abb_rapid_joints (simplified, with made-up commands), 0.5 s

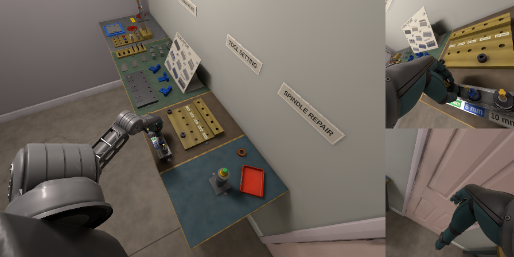R joints -1 70 49 135 85 -107 31, 344 -400 484, 0 0 -100, 100 0 0, 96, tips 15 -12 123, 21 106 124, 4 106 125, -13 107 122. L joints -39 9 44 124 25 -61 12, 245 561 65, 0 0 -100, -77 -64 0, 25, tips 15 -27 125, 23 -67 125, 6 -67 126, -10 -40 66. Torso joints 689. Base. Head 63 56. Camera 192 64 782, 25 50 -83, 89 -45 0
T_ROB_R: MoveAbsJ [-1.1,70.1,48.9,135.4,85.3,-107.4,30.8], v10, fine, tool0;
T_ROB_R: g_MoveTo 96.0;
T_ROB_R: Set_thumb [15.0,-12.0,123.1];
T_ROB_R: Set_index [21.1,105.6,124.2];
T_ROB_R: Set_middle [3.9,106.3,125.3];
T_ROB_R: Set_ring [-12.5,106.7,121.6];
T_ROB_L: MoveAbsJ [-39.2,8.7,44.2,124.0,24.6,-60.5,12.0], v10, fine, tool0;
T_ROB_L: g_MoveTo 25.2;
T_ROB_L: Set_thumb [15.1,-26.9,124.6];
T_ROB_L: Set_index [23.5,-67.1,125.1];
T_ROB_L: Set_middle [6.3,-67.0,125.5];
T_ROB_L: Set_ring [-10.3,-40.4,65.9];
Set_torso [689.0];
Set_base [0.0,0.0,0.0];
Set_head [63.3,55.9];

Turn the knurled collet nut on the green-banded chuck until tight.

T_ROB_R: MoveAbsJ [-1.0,70.3,48.9,135.2,85.4,-107.4,30.8], v10, fine, tool0;
T_ROB_L: MoveAbsJ [-31.8,3.0,40.9,126.2,2.3,-70.6,34.3], v60, fine, tool0;
T_ROB_L: g_MoveTo 3.2;
T_ROB_L: Set_thumb [17.4,-54.7,115.0];
T_ROB_L: Set_index [22.2,-54.7,121.9];
T_ROB_L: Set_middle [5.3,-52.6,120.6];
T_ROB_L: Set_ring [-10.3,-40.4,63.4];
Set_torso [688.1];
